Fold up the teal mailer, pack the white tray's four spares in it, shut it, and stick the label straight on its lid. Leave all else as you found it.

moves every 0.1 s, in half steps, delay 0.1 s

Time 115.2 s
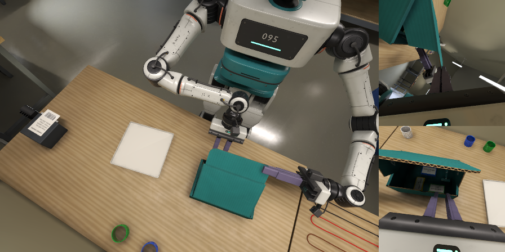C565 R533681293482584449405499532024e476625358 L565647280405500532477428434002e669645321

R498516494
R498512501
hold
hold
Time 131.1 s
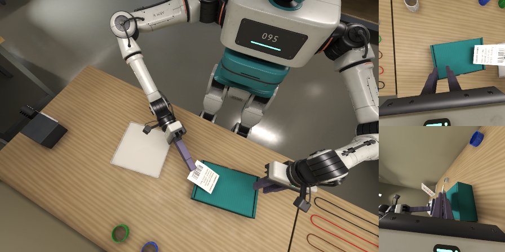C565 R512663280552521417478597511000e446608393 L566665266479597492406483530027e646622300

R604498457500470503500
R565500476502482501500
R521498494500494500500
hold
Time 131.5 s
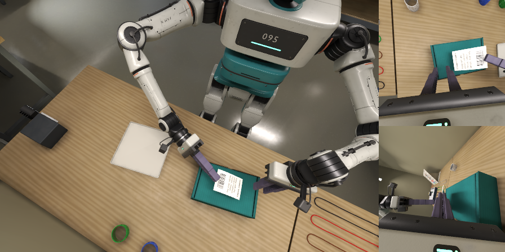C565 R530663272566522428475597507000e455603374 L567665266479597492406483530027e646622300

R497500500
R501506498 L496502499
R512526492502500501500 L474512499502500491500
R520548488503500505500 L451524503506500484500
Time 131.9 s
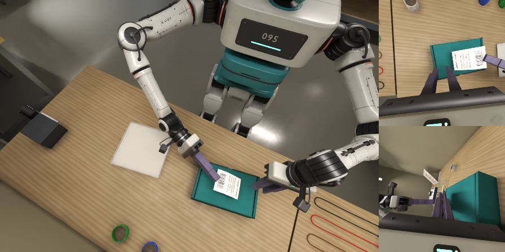C565 R530664272566522428475597507000e456604374 L566665266480598492406483530027e646622300

R512554492505500510500 L441530502508498481500
R498548499506500515500 L441528502507498480500
R492540504508500525500 L446528502506500481500
R490536505509500529500 L453532502504500485500
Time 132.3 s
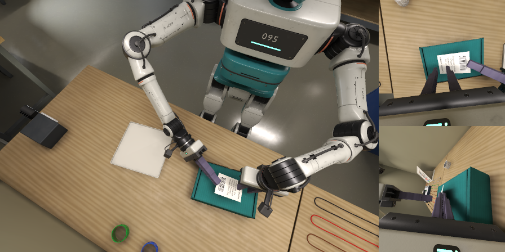C565 R532675271563531429466593510000e459608370 L553672266495600498404496529027e626620298

R494520500506500521500 L469542503502498491500
L482546500
L493540499
R500500500 L497532500
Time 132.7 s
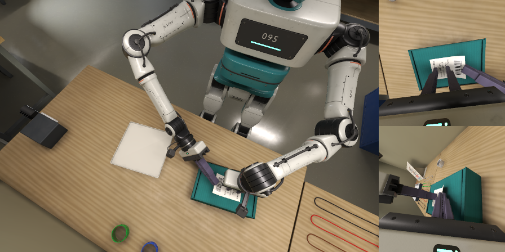C565 R531679271559541430455588513000e459607370 L547681267501600500404501528027e613621301

L501526498
R500496500500500497513 L501526498
R500496500500500497500 L501528498
hold
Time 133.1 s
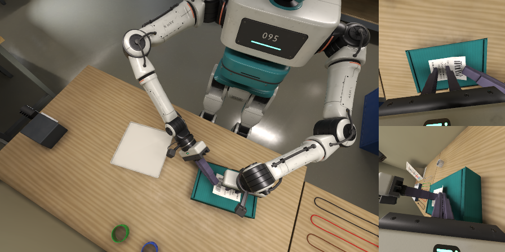C565 R531679271559541430454588513000e459607370 L546683267500600499404500529026e613622301

L503528500501500498500
hold
hold
R497500500
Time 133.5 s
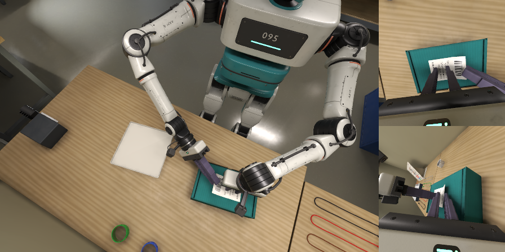C565 R531678272559541430455588513013e459607370 L546683266500600499404500529026e613622301

R483490517
R463478534502500501509 L503524500
R448466540503500505500 L503506500
R441458536504500508523 L499488502
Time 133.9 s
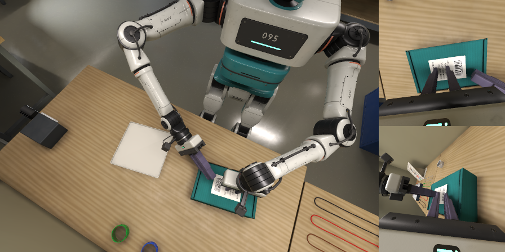C565 R525674277558542430454588514014e455604374 L546683266500600499404500529026e613622301

R436450532505500512500 L475478508
R432444531506500515514e497402534 L453476515
R438452526504500514500e500422534 L459492515
R448462521504500511500e499446536 L478510508
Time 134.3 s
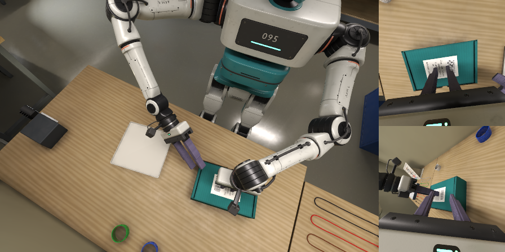C565 R511663284554549431446583517050e452585383 L540679269500600500404500529027e607620302

R457466516504498511500e495466537 L487520502
R471478510e494484526 L493528502
R489494504e498496509 L496532502
L500528500
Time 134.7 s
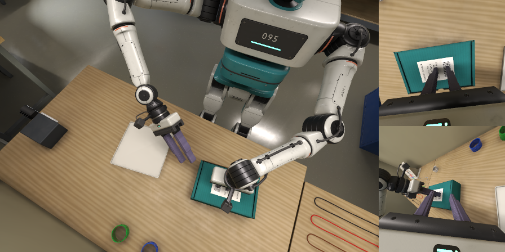C565 R503657288551553433441579518050e451577391 L537683269500600500404500528026e604621304

hold
hold
L500524500
L506490500e510488495
L513452500502500501507
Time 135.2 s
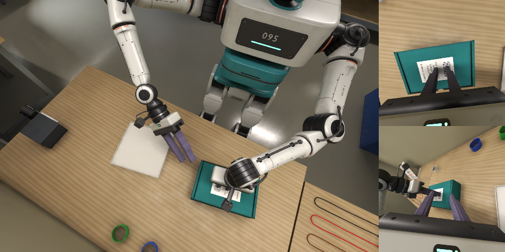C565 R503657288551553433441579518050e451578391 L537683269500600499404500528026e604621304

L538430501498500506500
L566436503495502512512
L584452503494502513500
L590456502494500513510
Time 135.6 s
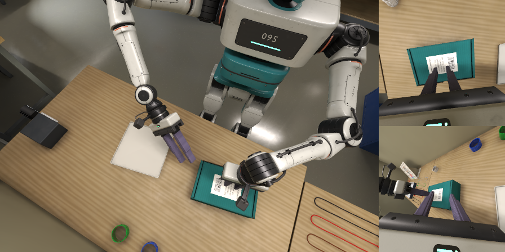C565 R503657287551553433441579518050e451577391 L545671270495600497404496529034e617619299

L588454504494500513500
L588454504494502513506
L590456503494502513500
L587458503495500512500
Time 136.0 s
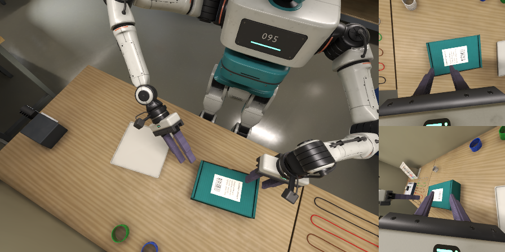C565 R503658287551553433441579518050e451577391 L565661270484598491405488530050e642620299

L556472502496500507500
L520490501
hold
hold
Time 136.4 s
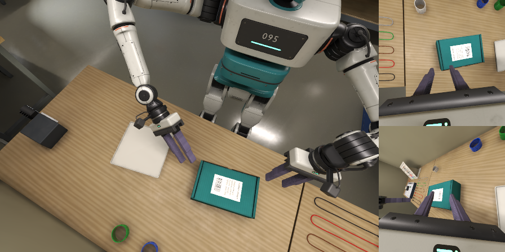C565 R503658287551553433441579518050e451577391 L577655271478597488407483531050e656620302

hold
hold
hold
hold
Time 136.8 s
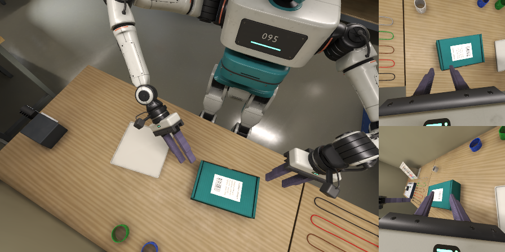C565 R503658287551553433441579518050e451577391 L577655271479597488406483531050e656620302

hold
hold
hold
hold
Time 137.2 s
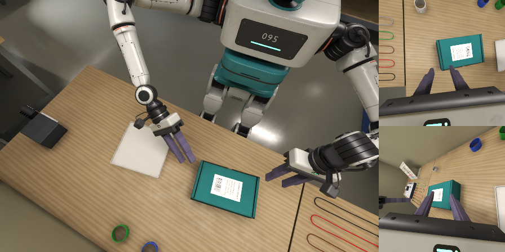C565 R503658287551553433441579518050e451577391 L577655271479597488406483531050e656620302

done
